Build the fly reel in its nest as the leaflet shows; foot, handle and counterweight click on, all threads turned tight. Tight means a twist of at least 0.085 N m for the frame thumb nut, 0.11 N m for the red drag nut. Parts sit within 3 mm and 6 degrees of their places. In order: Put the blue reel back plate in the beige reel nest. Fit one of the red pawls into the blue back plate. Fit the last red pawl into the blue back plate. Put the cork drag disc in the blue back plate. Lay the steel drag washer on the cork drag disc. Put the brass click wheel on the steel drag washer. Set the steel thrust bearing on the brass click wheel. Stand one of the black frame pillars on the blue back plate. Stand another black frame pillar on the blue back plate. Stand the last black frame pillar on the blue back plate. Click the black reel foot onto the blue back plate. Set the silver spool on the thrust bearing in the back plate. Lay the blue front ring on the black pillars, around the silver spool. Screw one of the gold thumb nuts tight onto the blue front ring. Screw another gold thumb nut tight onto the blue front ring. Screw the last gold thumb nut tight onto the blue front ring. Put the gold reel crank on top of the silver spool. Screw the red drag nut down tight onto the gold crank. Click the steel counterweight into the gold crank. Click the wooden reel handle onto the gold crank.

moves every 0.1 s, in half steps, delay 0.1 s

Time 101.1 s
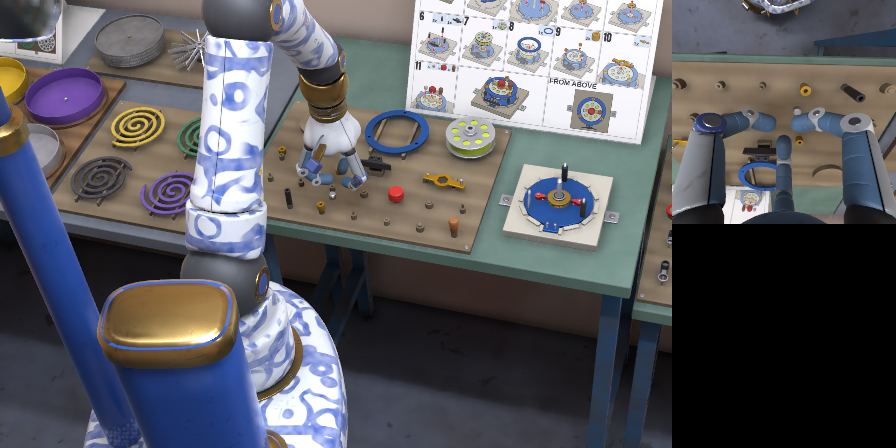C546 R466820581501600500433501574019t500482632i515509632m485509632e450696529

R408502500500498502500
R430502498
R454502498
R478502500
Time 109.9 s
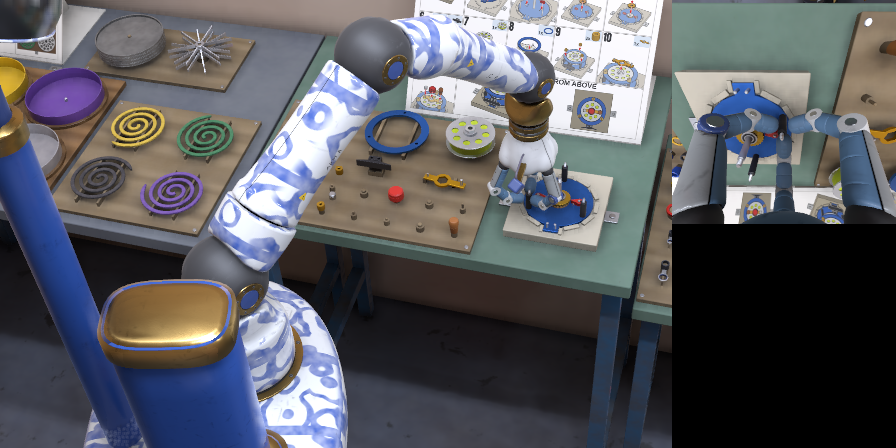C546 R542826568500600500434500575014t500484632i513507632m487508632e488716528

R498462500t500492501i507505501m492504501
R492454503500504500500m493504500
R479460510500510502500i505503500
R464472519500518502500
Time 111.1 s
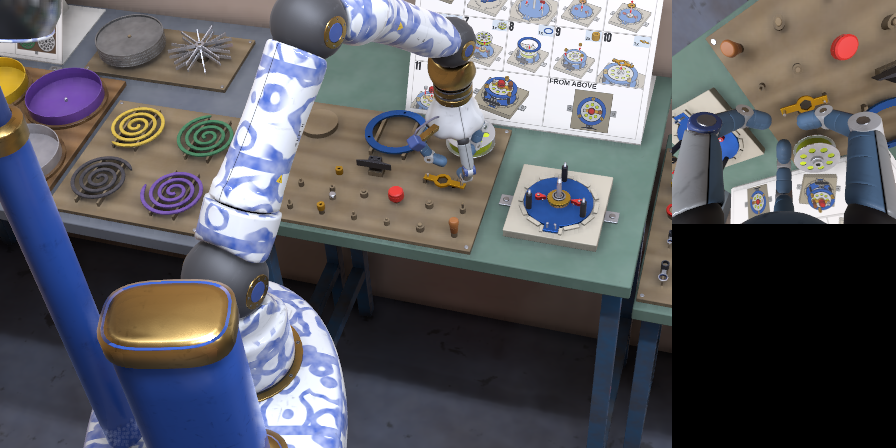C546 R512818582500600500478500598032t500476633i521512632m479512632e469706533

R422510540500538502500
R420510539500538502500
R423510538502538500500
R425510538502536500500
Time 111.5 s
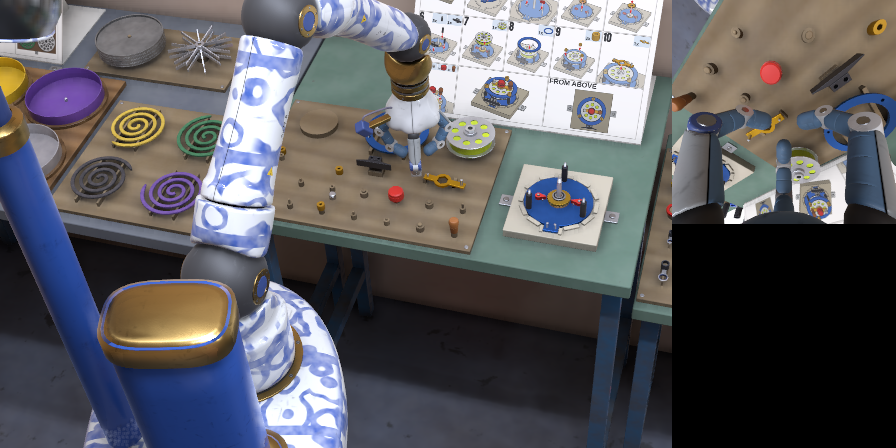C546 R496820590500600499506501600032t500476633i521512632m479512632e460706538

R433508532500532502500
R445508528500526502500
R462506519500518500500
R477502510500510500500
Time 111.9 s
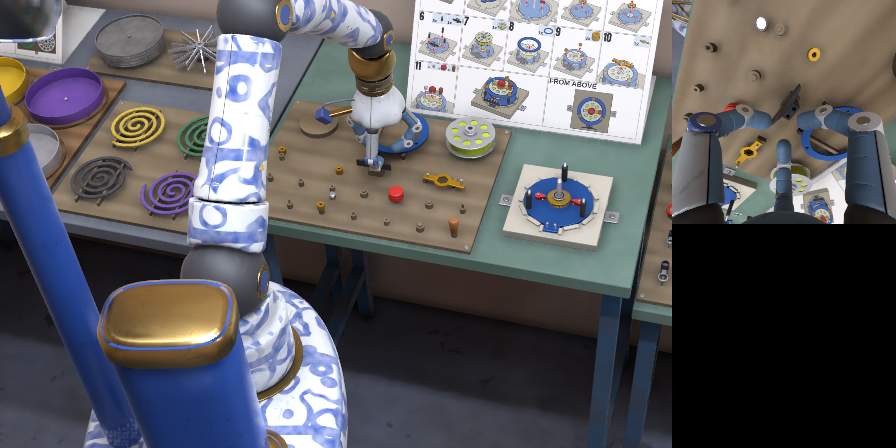C546 R483822597500600500527500596032t500476633i521512632m479512632e451707542

R490500505
hold
hold
hold
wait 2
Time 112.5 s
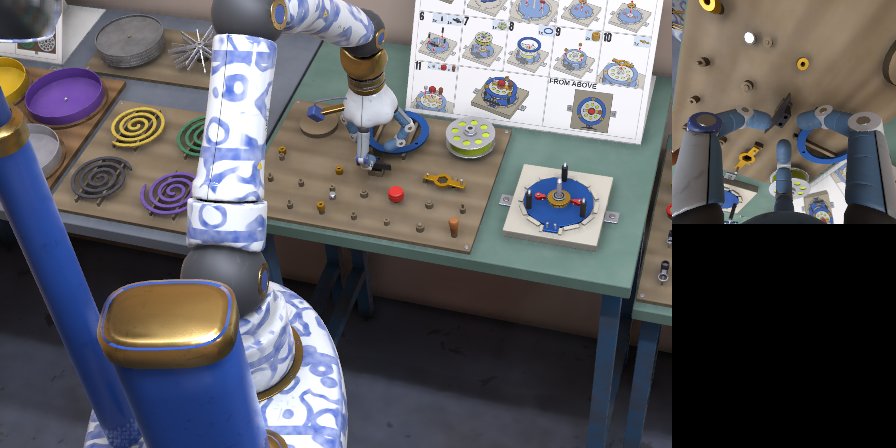C546 R481822598500600499530500595032t500476633i521512632m479512632e449707543

hold
R500504500
R500508500
R500514498
R500518498502500500500t500504500i498499500m502499500
R500518500t500506500i496498500m504498500
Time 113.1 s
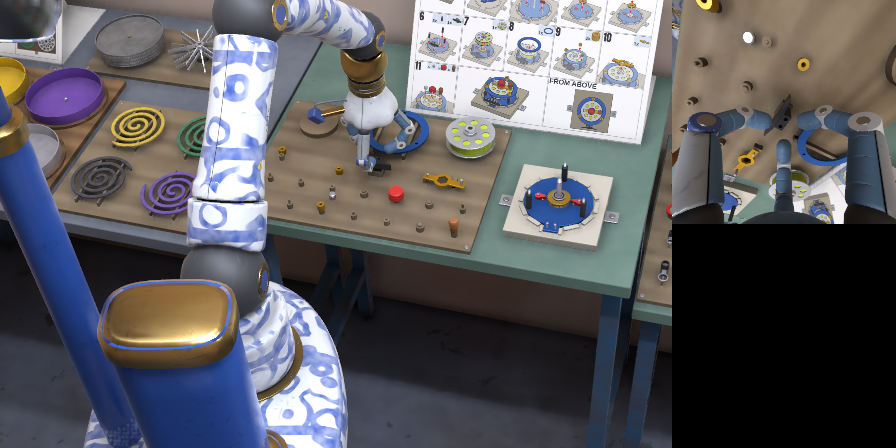C546 R481824598500600499530501595032t500476633i521512632m479512632e450708544

R500512500
R500506500t500504500i496497500m504498500
Rt500503500i496497500m504497500
Rt500503500i496497500m504497500
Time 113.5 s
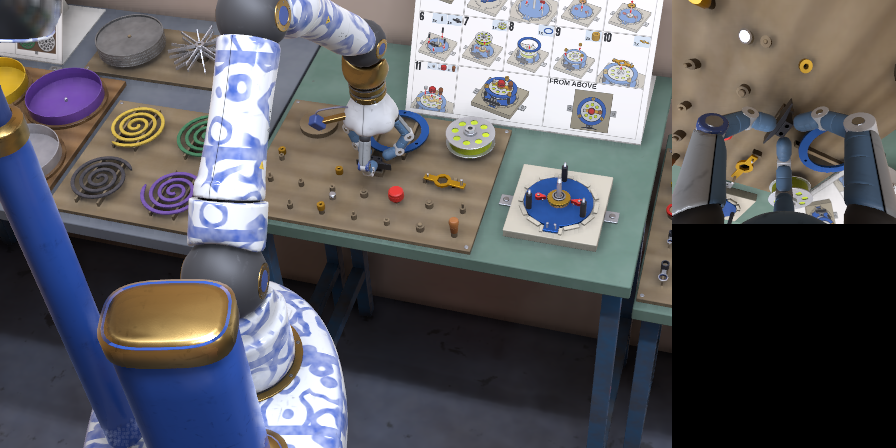C546 R481826597500600500530500595023t500482633i517510633m483510632e450709545

Rt500499500i499500500m500499500
Rt500504496i493496495m506497495
Rt500509493i487493490m513493490
Rt500513490i483490486m517491486
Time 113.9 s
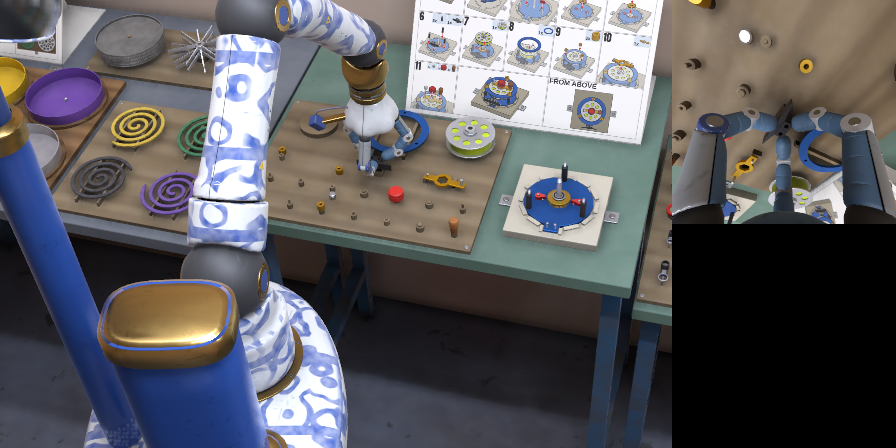C546 R481826597500600500530500595020t500482633i516509633m484509633e450709545

Rt500512492i485491488m516491488
Ri485491489
hold
hold
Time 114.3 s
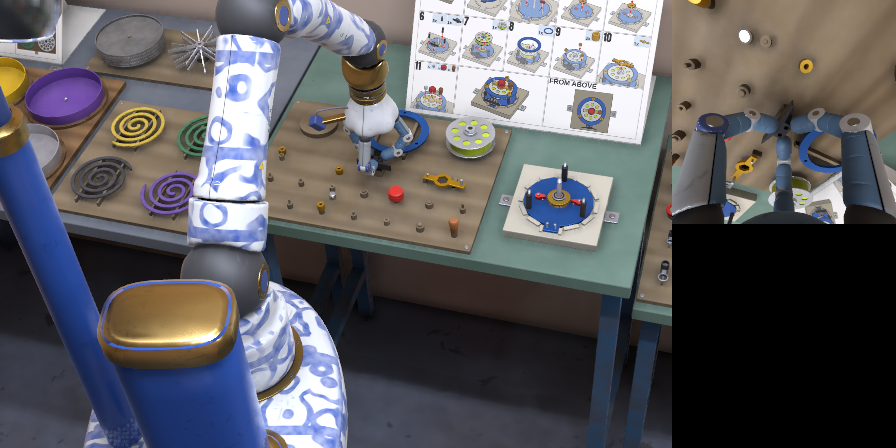C546 R481826597500600500530500595018t500484632i514509631m485509632e450709545

R502492498t500510494i487492491m514492490
R508482495t500508495i490493493m511493492e494492496
R526472482
R547468470
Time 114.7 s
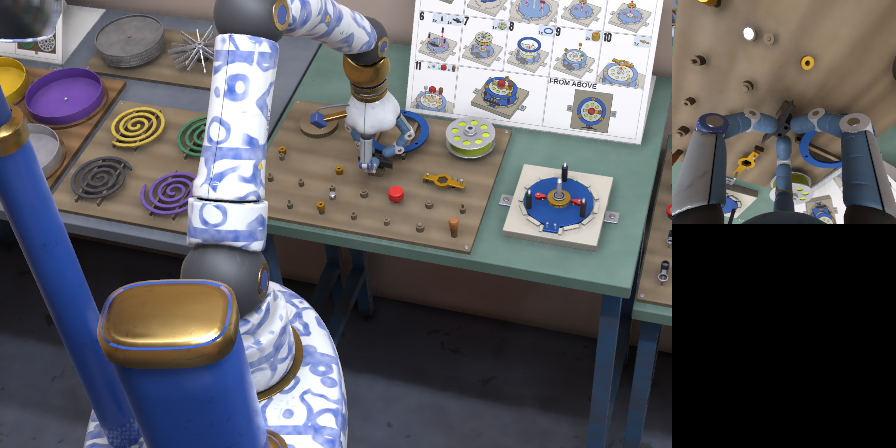C546 R482824597500600500530500595018t500483632i514508631m485509632e450708544

R572474456
R587486445498498500500
R595496440
R598498438
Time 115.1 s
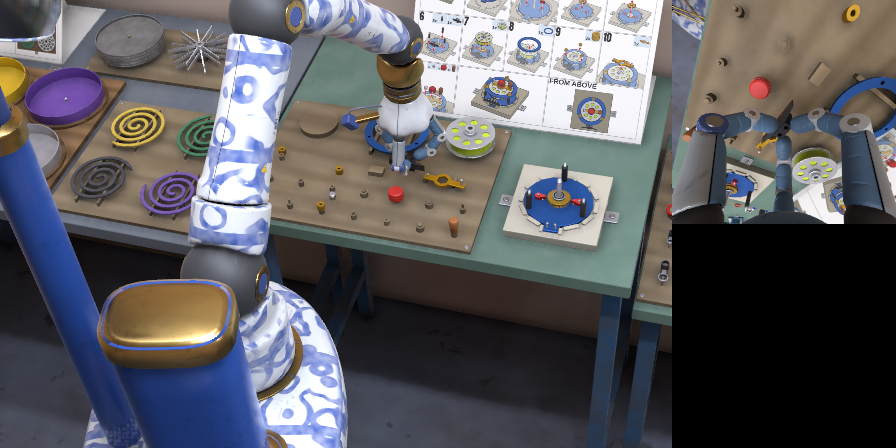C546 R498820587500600500529500596018t500483632i514508631m485509632e456705539

R600500438500498500500
R600500438
R599500440500498498500i490492493m512493492
R598500438
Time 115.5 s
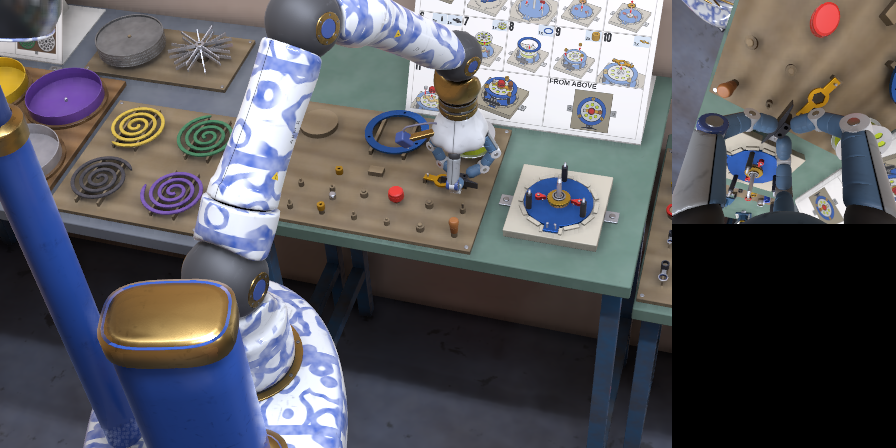C546 R518820575499600500528500596018t500483632i514508631m485509632e467706535

R598500438498498498500
R595498440
R589500445500498500500
R578502450
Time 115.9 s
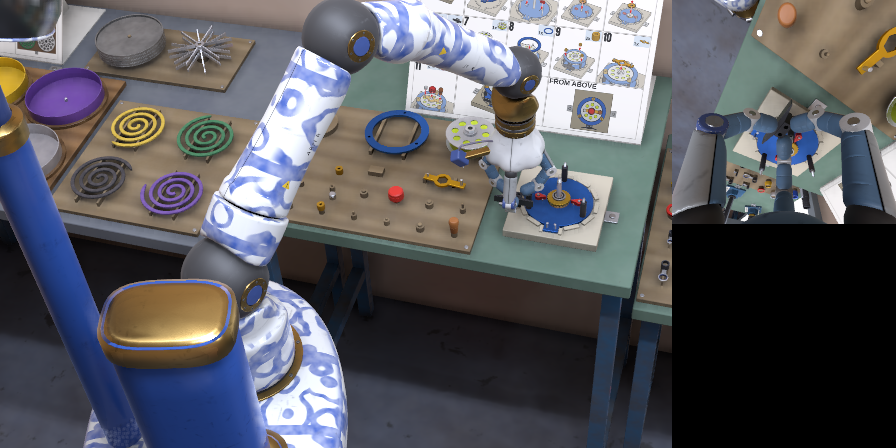C546 R538820562500600500527500596018t500483632i515508632m485509632e478709530

R557508465
R534512479
R515508491
R504504496
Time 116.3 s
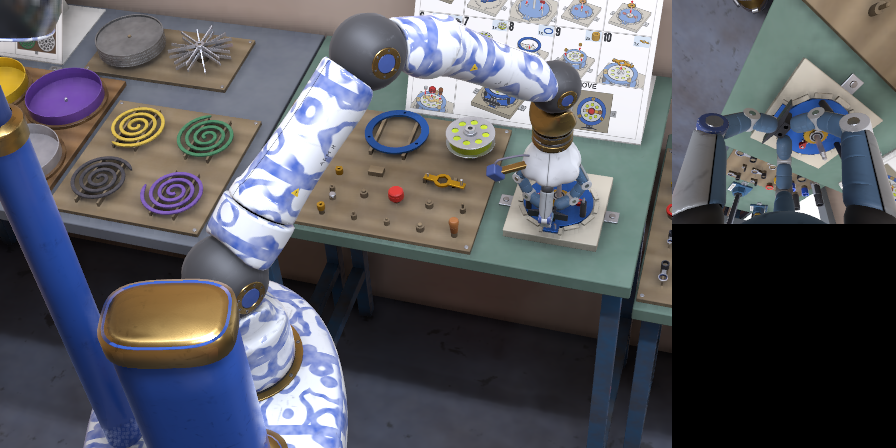C546 R549822556499600500526500596018t500483632i515508632m486509632e487714527

R500500500500498498500i489493492m511492491
R500500500
hold
Ri490493493m510492492
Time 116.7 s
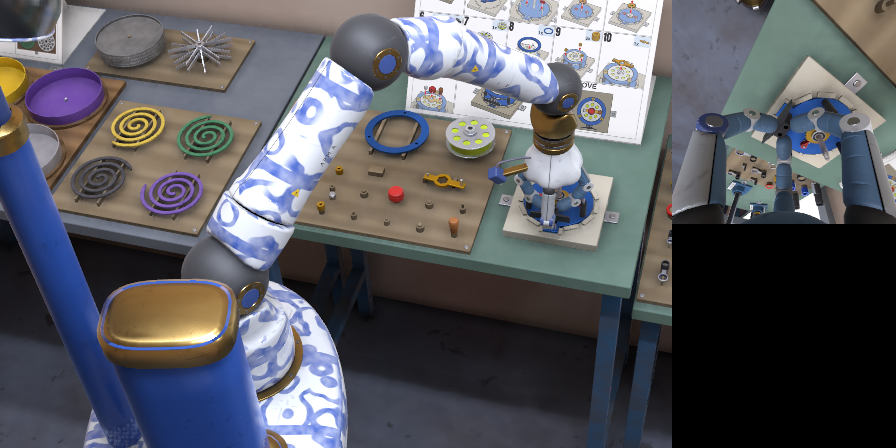C546 R549822556500600500525500597018t500483632i515508632m485509632e487714527

hold
hold
R500502502496502500500
R500504502492504499500
R500506502494504499500
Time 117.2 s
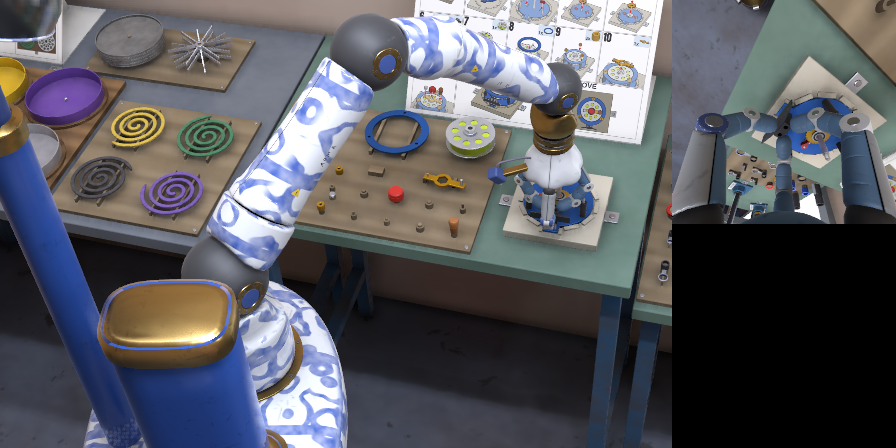C546 R549822556500600499526501597018t500483632i515508632m485508632e487714528

R500506500496502500500
R500508498
R500510500
R500510500
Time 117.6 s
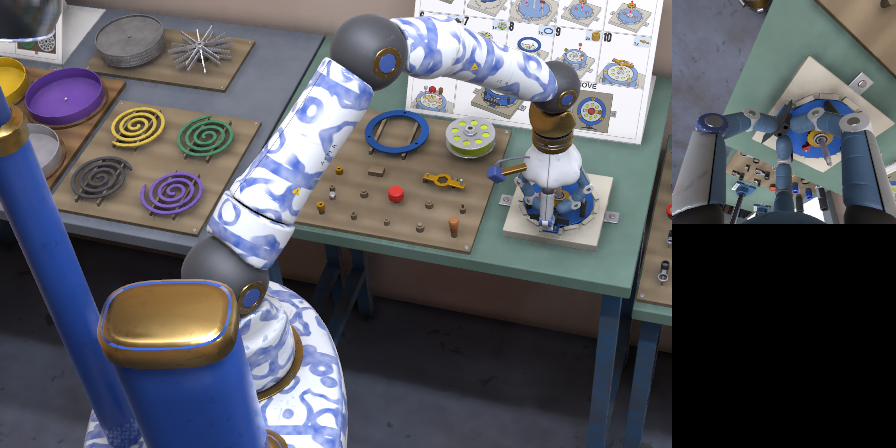C546 R549823556500600496528504596018t500483632i515508632m485508632e487716529

R500510500m511491492
R500514500t500510494i488492492m512491490
R500518500t500512493i487491491m514490489
Rt500513492i486491490
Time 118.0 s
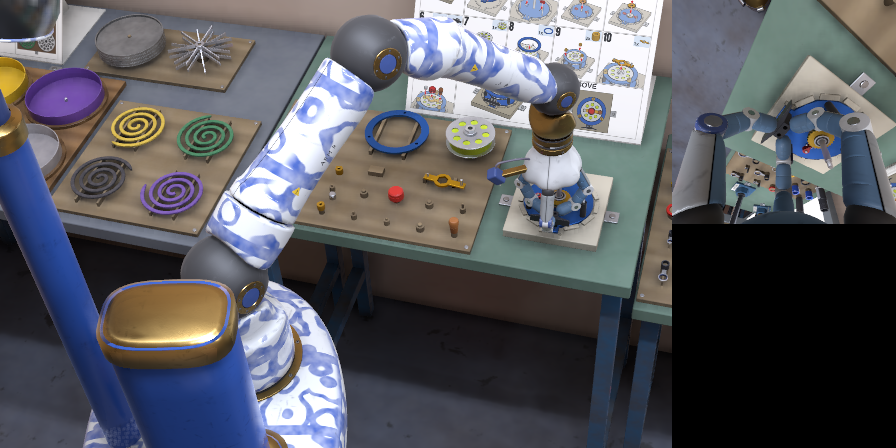C546 R549824556501600496528504596018t500483632i515507631m485508631e487716530

Ri484492489m516492489
hold
hold
R500508500
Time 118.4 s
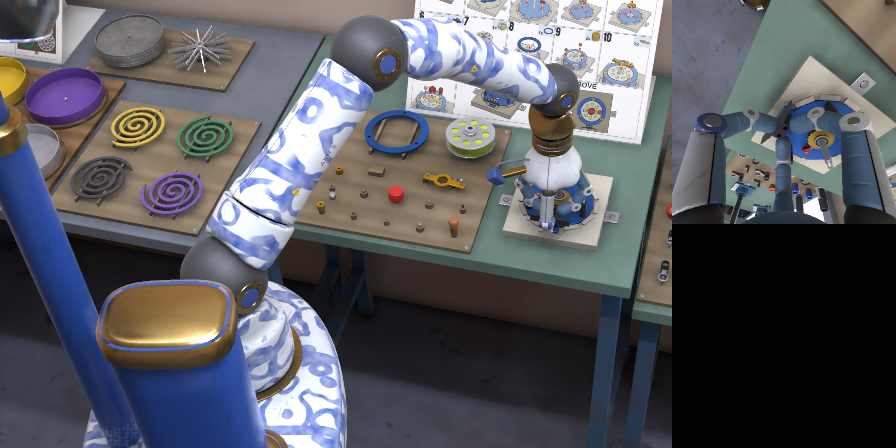C546 R549824556501600496528504596018t500482632i515507630m485508631e487717530

R500502500
R500494500
R500490500
R500490500t500511493i486492490m514492490
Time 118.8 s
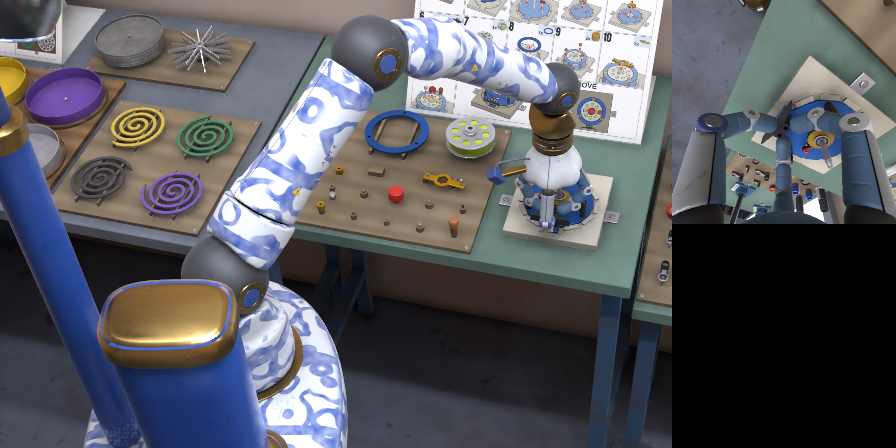C546 R549824556500600496528504596018t500483632i515508631m485508631e487716530

Rt500508495i489494492m511493492
hold
hold
hold
